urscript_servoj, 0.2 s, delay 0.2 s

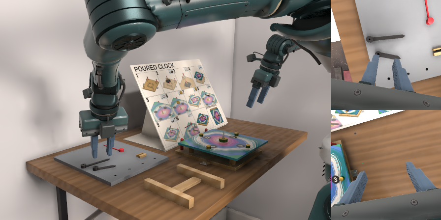R joints 76 65 -101 135 -130 73 74, 366 -229 133, 32 0 -95, 6 -100 2, 76. L joints 71 63 -99 94 -107 46 16, 502 332 63, 32 -13 -94, -37 -93 0, 27. Torso joints 484. Base. Camera -147 773 354, 67 -71 -23, -72 -69 0
servoj([1.3234, 1.1358, -1.7556, 2.3524, -2.2682, 1.2747, 1.2897]) # right
rq_move(79) # right
servoj([1.2440, 1.0982, -1.7207, 1.6445, -1.8750, 0.8010, 0.2876]) # left
rq_move(191) # left
set_torso([0.484])
set_base([0.000, 0.000, 0.0000])

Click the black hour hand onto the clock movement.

servoj([1.2311, 1.0852, -1.7197, 1.5724, -1.8340, 0.7745, 0.2191]) # left
set_base([0.000, 0.000, 0.0001])
